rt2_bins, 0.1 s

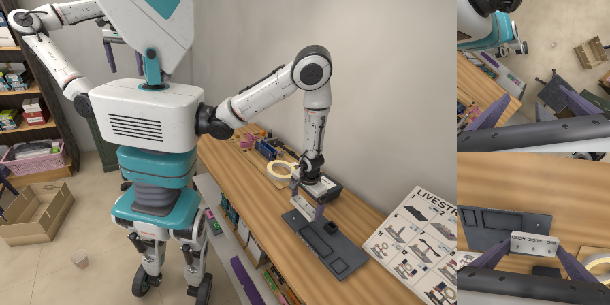R 71 -602 91, 16 -20 -97, 79 61 1, 119. L 339 281 472, 0 0 -100, 0 100 0, 128. Base. Camera -558 -365 720, 82 13 -56, 19 -98 6

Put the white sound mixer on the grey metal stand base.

0 111 120 127 128 128 130 36 128 128 128 128 128 128 0 128 128 128
